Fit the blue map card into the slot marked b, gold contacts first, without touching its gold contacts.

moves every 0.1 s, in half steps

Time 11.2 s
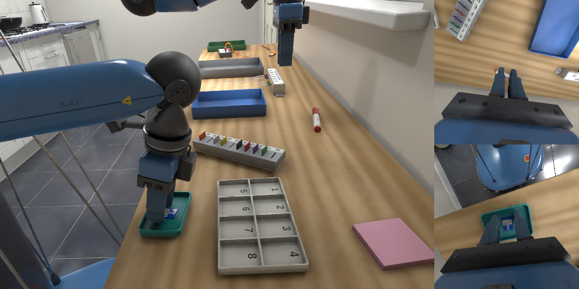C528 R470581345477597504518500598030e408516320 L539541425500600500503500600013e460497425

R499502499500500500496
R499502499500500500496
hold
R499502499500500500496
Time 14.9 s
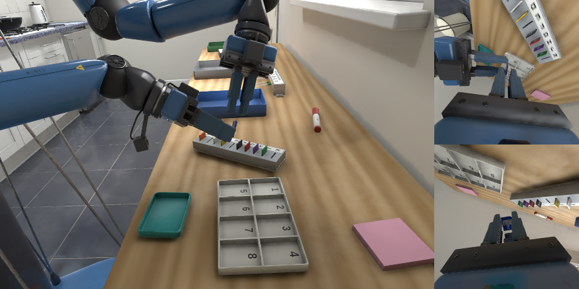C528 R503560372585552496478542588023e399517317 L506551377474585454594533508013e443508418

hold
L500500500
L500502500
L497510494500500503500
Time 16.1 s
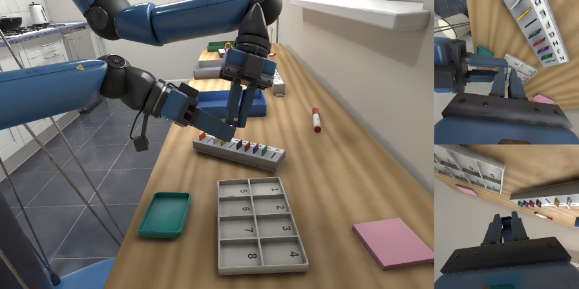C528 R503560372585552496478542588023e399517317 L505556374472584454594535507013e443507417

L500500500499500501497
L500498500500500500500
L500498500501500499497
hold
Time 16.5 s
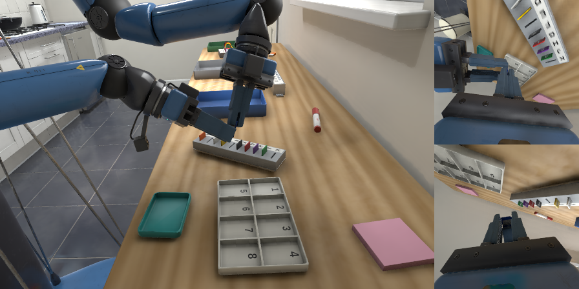C528 R503560372585552496478542588023e399517317 L505556374472584454594535507003e443507417

L499500499500500500497
R500500500500498500517
L500500500
hold
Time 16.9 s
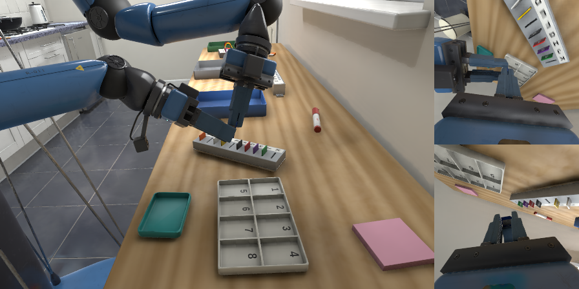C528 R503560372585552497478542588023e399517316 L505556374472584454593535507001e443507417

hold
hold
hold
R496498499
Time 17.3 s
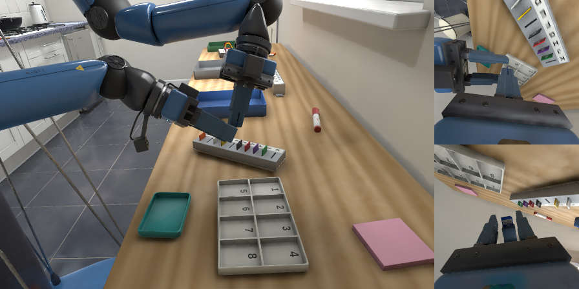C528 R503560372585552497478542588040e399517316 L505556374472584454593535507001e443507417

R473498490
R452498480500502500500
R452496469500504500500 L496500504503506494500
R463496466501506501500 L493500510507514487500
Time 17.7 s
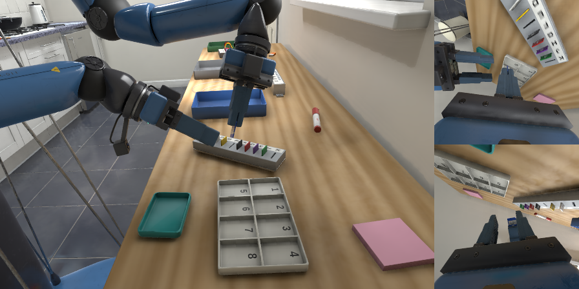C528 R494560367585553495479542589040e394516310 L505556375473586456595532504001e443508417

R480498477 L487502521510520482500
L483506531511524480500
L482506535513526479500
L480506537513526479500
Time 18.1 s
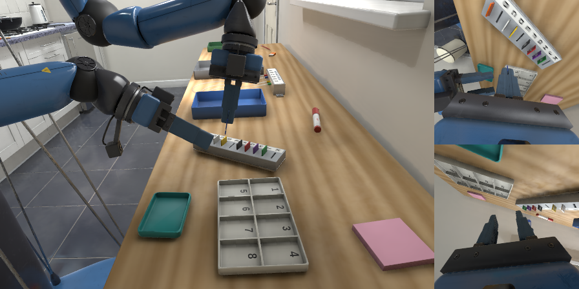C528 R493559365585553494480541589040e392516308 L501557382480593468598517488001e436510418

L477508540514526480500
L476508541516528482500
L476508538516528482500
L477510540517528483500
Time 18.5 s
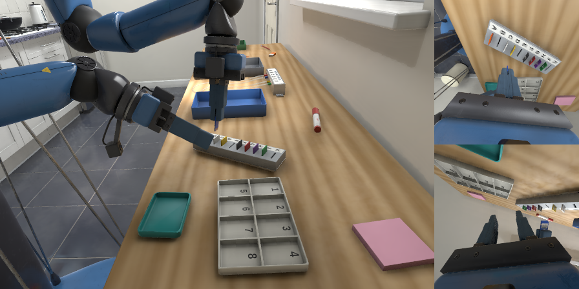C528 R493559365585553494480541589040e392516308 L496559391489598483595505469001e427514419

L479512541518528484500
L479514538517526486500
L482514532516524487500
L486514525513520490500
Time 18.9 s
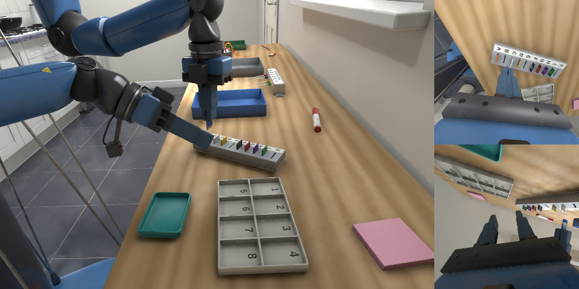C528 R493559365585553494480541589040e392516308 L492562398498600496587500451001e418516421

L490516516509514494500
L494516508506508497500
hold
L499502501501500499500
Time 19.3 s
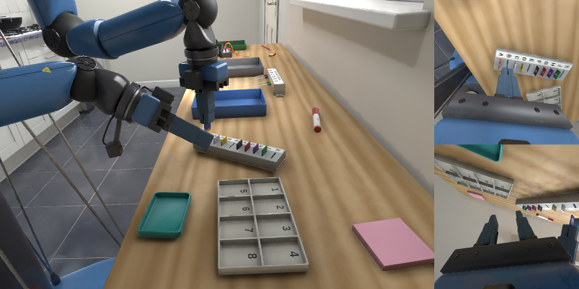C528 R493559365585553494480541589040e392516308 L491565400500600500585500447001e415516422

L500500500
hold
L500500500
L501510501
L503520503
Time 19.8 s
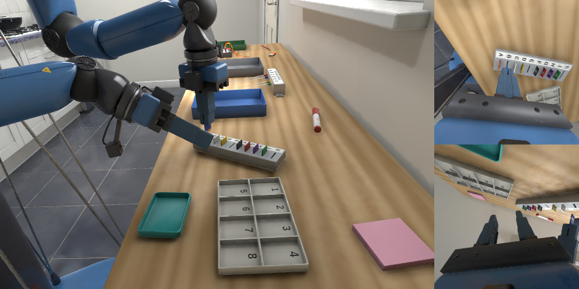C528 R493559365585553494480541589040e392516308 L491566400500600500585500447001e414516422

L504520501
L503516500499502499500
L500512500
L497510500500500500500
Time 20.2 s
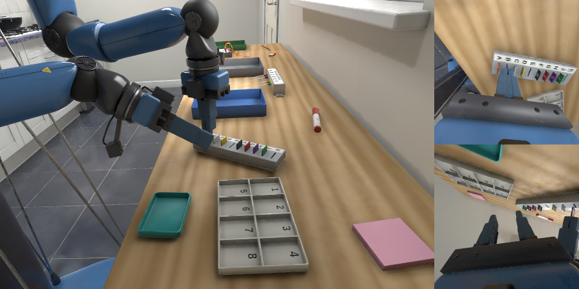C528 R493559365585553494480541589040e392516308 L492570401500600500584499446001e414516422

L499508499
L500506500
L500506500
L500508500
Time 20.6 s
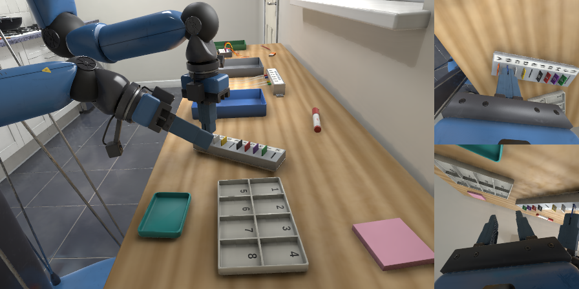C528 R493559365585553494480541589040e392516308 L491572401500600500584500446001e414516422

hold
hold
hold
L500506500
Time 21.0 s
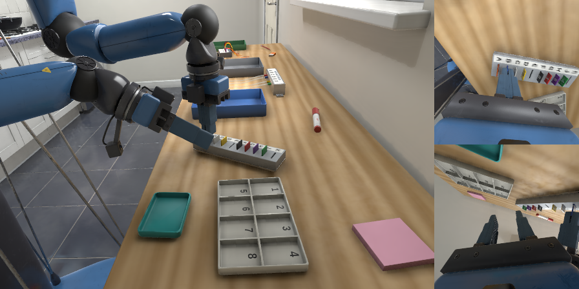C528 R493559365585553494480541589040e392516308 L491572401500600500584500446001e414516422

L500512500
L500512500
L500512500
L500512500
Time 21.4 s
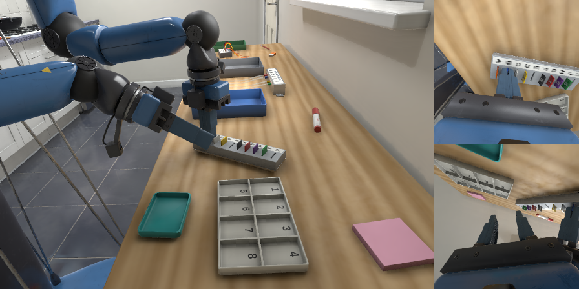C528 R493559365585553494480541589040e392516308 L491575401500600500584500446001e414516422

L499510499
hold
hold
hold
L500504500
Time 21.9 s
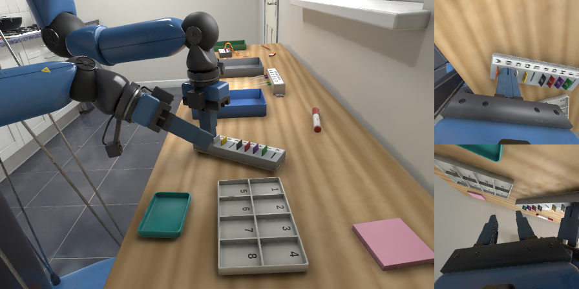C528 R493559365585553494480541589040e392516308 L491576401501600500584500446001e414516422

L500502500499500501511
hold
hold
hold
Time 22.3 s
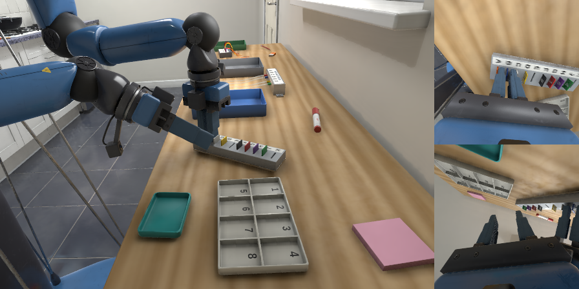C528 R493559365585553494480541589040e392516308 L491576401500600500584500446012e414516422

L500496500
L499488499
L497476500
L499460501
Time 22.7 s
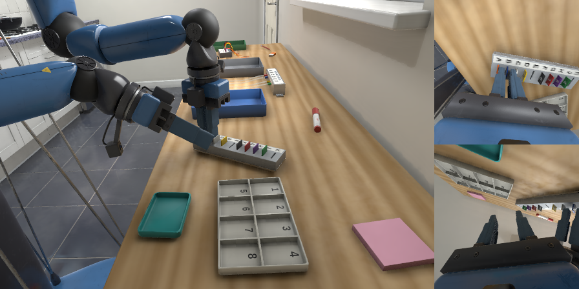C528 R493559365585553494480541589040e392516308 L491573400500600500584500446012e414516422

L500444500500500500538
L501438499
L500442500
L500456500
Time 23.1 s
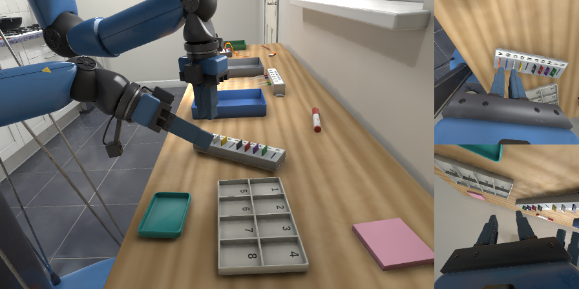C528 R493559365585553494480541589040e392516308 L491560400500600500584499446021e415516422

L500474500
L500488500
hold
hold
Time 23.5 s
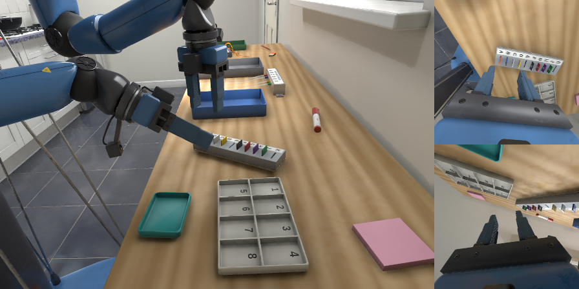C528 R493559365585553494480541589040e392516308 L491557401500600500584500446050e416516422

hold
hold
hold
hold
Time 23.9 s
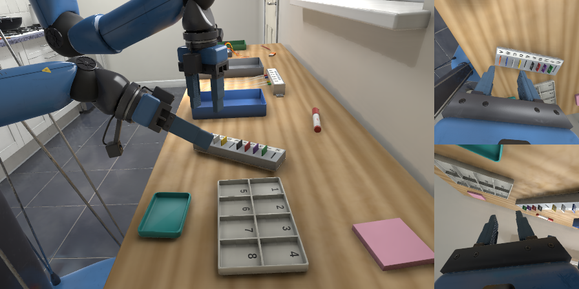C528 R493559365585553494480541589040e392516308 L491557400500600500584500446050e416516422

hold
hold
hold
hold
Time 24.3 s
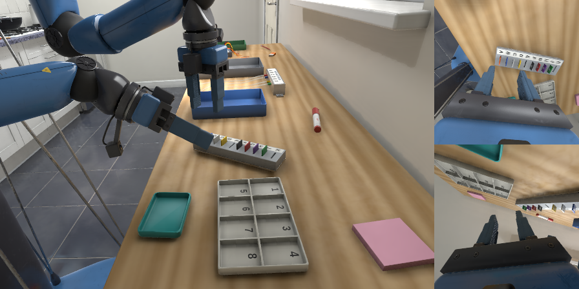C528 R493559365585553494480541589040e392516308 L491557400500600500584500446050e416516422

done
